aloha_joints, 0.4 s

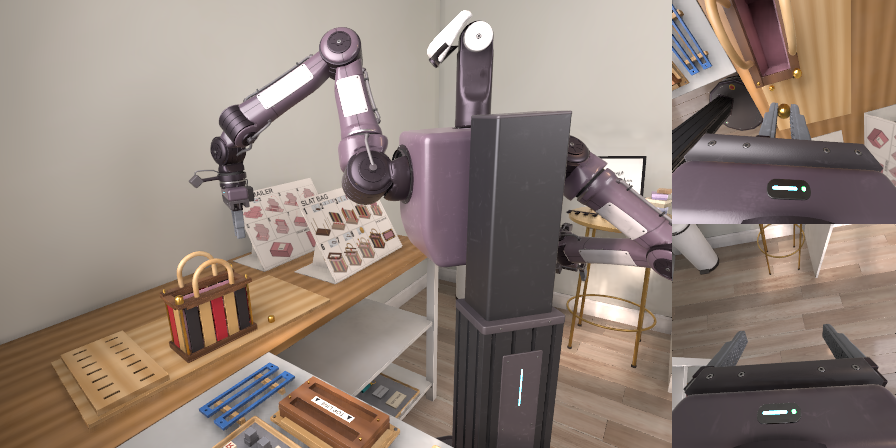R joints -49 31 12 126 25 -60 51, 322 -478 -6, 40 -55 -73, -81 -59 0, 110. L joints 152 -1 104 122 41 44 62, 251 520 259, 0 -1 -100, 97 26 0, 17. Torso joints 662. Base. Camera -743 419 542, 95 -14 -27, -16 -98 -6
[2.651, -0.014, 1.820, 2.125, 0.707, 0.770, 1.074, 0.15, -0.856, 0.543, 0.210, 2.205, 0.429, -1.053, 0.887, 1.00, 0.662, 0.000, 0.000, 0.000]

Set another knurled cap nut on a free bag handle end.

[2.682, 0.303, 1.685, 1.834, 0.661, 0.838, 1.126, 0.00, -0.856, 0.544, 0.209, 2.205, 0.431, -1.053, 0.886, 1.00, 0.663, 0.000, 0.000, 0.000]
